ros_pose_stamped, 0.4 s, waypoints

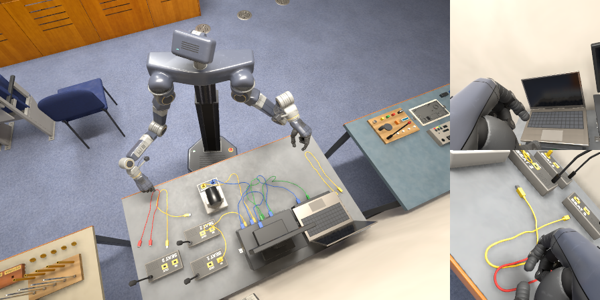R 467 -361 83, -1 1 -100, 78 63 0, 6, tips 18 32 105, 18 62 107, 6 44 74, -10 40 66, -21 39 59. L 412 468 477, 47 2 -88, -60 -72 -34, 17, tips 15 -24 124, 16 -69 125, 6 -44 74, -10 -40 66, -21 -39 59. Base. Camera 886 88 1477, -43 2 -90, 4 100 0
right_pose: {position: {x: 0.4668, y: -0.3606, z: 0.0830}, orientation: {x: -0.433, y: -0.902, z: -0.003, w: 0.007}}
right_gripper: {position: 0.0060}
right_thumb: {thumb_x: 0.0178, thumb_y: 0.0318, thumb_z: 0.1052}
right_index: {index_x: 0.0184, index_y: 0.0621, index_z: 0.1066}
right_middle: {middle_x: 0.0059, middle_y: 0.0435, middle_z: 0.0738}
right_ring: {ring_x: -0.0099, ring_y: 0.0400, ring_z: 0.0658}
right_little: {little_x: -0.0212, little_y: 0.0392, little_z: 0.0594}
left_pose: {position: {x: 0.4116, y: 0.4684, z: 0.4773}, orientation: {x: -0.901, y: 0.359, z: -0.220, w: 0.101}}
left_gripper: {position: 0.0170}
left_thumb: {thumb_x: 0.0153, thumb_y: -0.0244, thumb_z: 0.1242}
left_index: {index_x: 0.0156, index_y: -0.0692, index_z: 0.1253}
left_middle: {middle_x: 0.0060, middle_y: -0.0436, middle_z: 0.0740}
left_ring: {ring_x: -0.0098, ring_y: -0.0401, ring_z: 0.0664}
left_little: {little_x: -0.0213, little_y: -0.0387, little_z: 0.0593}
base: {forward: 0.0000, left: 0.0000, turn_left: 0.000}

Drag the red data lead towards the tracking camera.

right_pose: {position: {x: 0.4684, y: -0.3585, z: 0.0519}, orientation: {x: -0.400, y: -0.917, z: 0.001, w: 0.000}}
right_gripper: {position: 0.0092}
right_thumb: {thumb_x: 0.0174, thumb_y: 0.0291, thumb_z: 0.1069}
right_index: {index_x: 0.0174, index_y: 0.0645, index_z: 0.1077}
right_middle: {middle_x: 0.0066, middle_y: 0.0438, middle_z: 0.0742}
right_ring: {ring_x: -0.0098, ring_y: 0.0405, ring_z: 0.0666}
right_little: {little_x: -0.0215, little_y: 0.0393, little_z: 0.0594}
left_pose: {position: {x: 0.4116, y: 0.4689, z: 0.4771}, orientation: {x: -0.902, y: 0.358, z: -0.221, w: 0.099}}
left_thumb: {thumb_x: 0.0153, thumb_y: -0.0246, thumb_z: 0.1237}
left_index: {index_x: 0.0154, index_y: -0.0693, index_z: 0.1253}
left_middle: {middle_x: 0.0059, middle_y: -0.0435, middle_z: 0.0739}
left_ring: {ring_x: -0.0098, ring_y: -0.0401, ring_z: 0.0666}
left_little: {little_x: -0.0216, little_y: -0.0394, little_z: 0.0592}
base: {forward: 0.0002, left: 0.0005, turn_left: 0.000}
